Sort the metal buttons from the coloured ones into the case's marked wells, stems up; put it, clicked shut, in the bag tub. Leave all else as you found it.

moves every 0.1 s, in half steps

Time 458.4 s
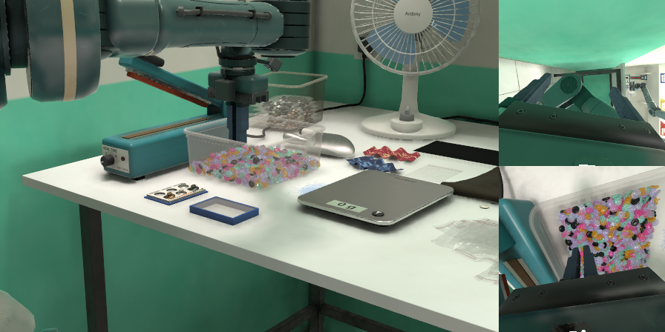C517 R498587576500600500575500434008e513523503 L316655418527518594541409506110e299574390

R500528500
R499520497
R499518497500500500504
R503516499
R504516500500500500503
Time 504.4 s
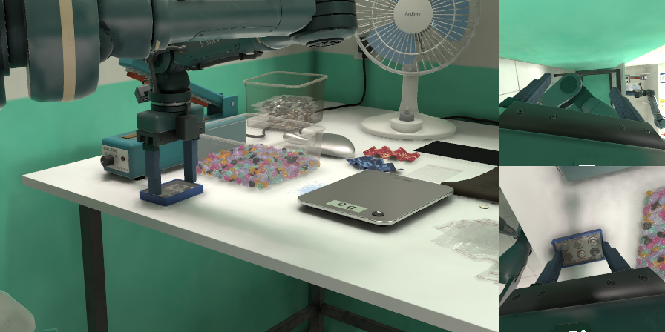C517 R471592530500600500563500578072e525517482 L316655418528518594541409505110e298574390

R500512500
R501496498500500500527
R501494498
R500494500
hold
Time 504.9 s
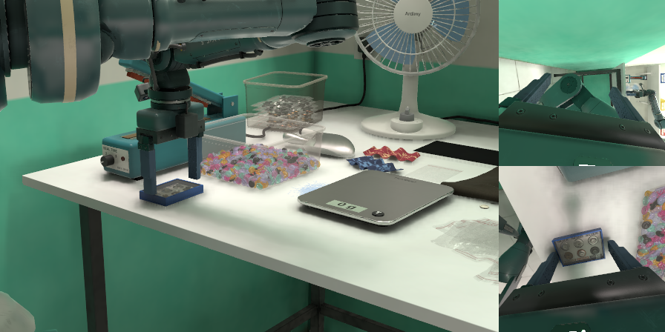C517 R471591530500600500563500578098e526516482 L316655418527518594541409506110e298574390

hold
hold
R500502500
R500512500
R500522500
R500518500
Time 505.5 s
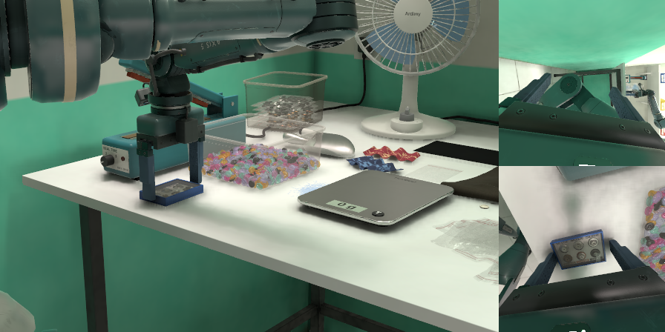C517 R471593530500600501562500578099e525517482 L316655418527518594541409506110e298574390

R500508500
hold
R500500500498500499460
R500500500498500499460
R500500500500500500460
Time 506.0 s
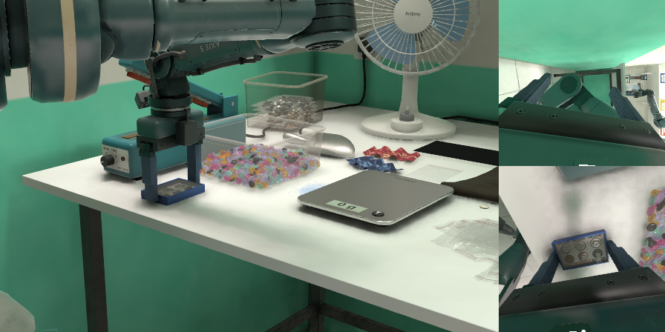C517 R471594530500600500563500578089e525518483 L316655418527518594541409506110e298574390

R500500500502500501461
hold
hold
R500490500
R500478500
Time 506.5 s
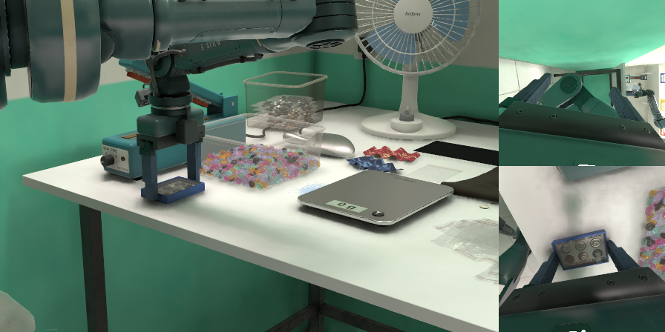C517 R471593530500600500563500578088e525517482 L316655418527518594541409506110e298574390

R500470500
R500472500
R500482500
hold
hold
hold
